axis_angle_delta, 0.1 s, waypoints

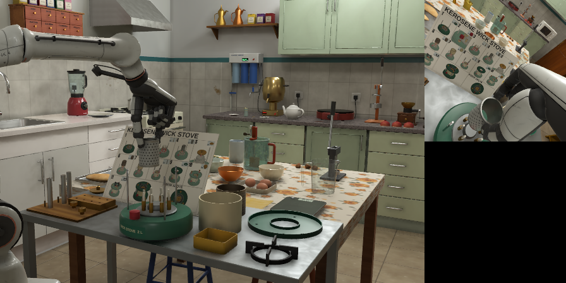R 475 -271 280, 1 0 -100, 89 -45 1, 35, tips 21 27 177, 22 104 178, 9 63 90, -14 60 80, -31 60 72. Base. Camera -844 -562 483, 99 8 -15, 8 -100 1

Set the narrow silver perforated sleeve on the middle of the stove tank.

position: -1.1 -1.9 -3.7; rotation: -0.64 0.61 -0.47 0.6; gripper: 2.0; thumb: 0.1 1.5 -0.2; index: 0.1 -1.5 -0.2; middle: 0.0 0.0 0.0; ring: 0.0 0.0 0.0; little: 0.1 0.0 0.0
base: 0.0 -0.1 0.0
